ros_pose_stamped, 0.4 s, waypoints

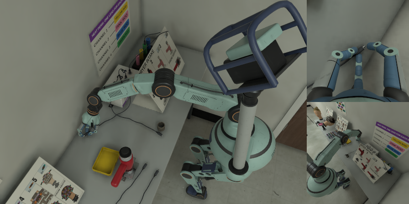R 655 295 18, 18 36 -91, 98 2 21, 23, tips 0 -9 148, 30 17 146, -12 10 148. Base. Camera 53 814 1276, 23 -54 -81, -92 -39 0
pose: {position: {x: 0.6548, y: 0.2950, z: 0.0181}, orientation: {x: -0.670, y: -0.713, z: -0.200, w: 0.059}}
gripper: {position: 0.0232}
thumb: {thumb_x: 0.0000, thumb_y: -0.0093, thumb_z: 0.1476}
index: {index_x: 0.0295, index_y: 0.0166, index_z: 0.1465}
middle: {middle_x: -0.0116, middle_y: 0.0104, middle_z: 0.1477}
base: {forward: 0.0000, left: 0.0000, turn_left: 0.000}

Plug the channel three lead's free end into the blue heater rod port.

pose: {position: {x: 0.6425, y: 0.2982, z: 0.0158}, orientation: {x: -0.654, y: -0.727, z: -0.198, w: 0.063}}
gripper: {position: 0.0080}
thumb: {thumb_x: 0.0010, thumb_y: -0.0084, thumb_z: 0.1477}
index: {index_x: 0.0297, index_y: 0.0165, index_z: 0.1464}
middle: {middle_x: -0.0076, middle_y: 0.0024, middle_z: 0.1447}
base: {forward: -0.0005, left: 0.0002, turn_left: 0.000}
